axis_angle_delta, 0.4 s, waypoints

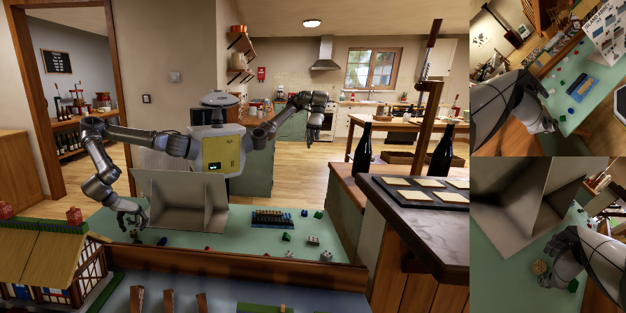R 318 -471 43, 0 0 -100, 18 98 0, 51, tips 13 17 134, 26 84 135, 7 84 135, -11 43 71. L 382 361 342, 0 0 -100, -71 71 0, 34, tips 13 -16 134, 16 -85 135, 7 -47 80, -11 -44 71. Base. Camera 1289 -419 637, -88 37 -30, 39 92 0

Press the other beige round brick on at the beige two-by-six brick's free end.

right position: -0.2 0.1 -1.9; rotation: -0.05 -0.13 0.99 0.4; gripper: 2.3; thumb: 0.2 1.5 0.0; index: 0.0 -1.3 0.0; middle: 0.0 -1.3 0.0; ring: 0.0 0.0 0.0
left position: 0.0 0.0 0.0; gripper: 3.4; thumb: 0.0 0.0 0.0; index: 0.0 0.0 0.0; middle: 0.0 0.0 0.0; ring: 0.0 0.0 -0.1
base: 0.0 0.0 0.0
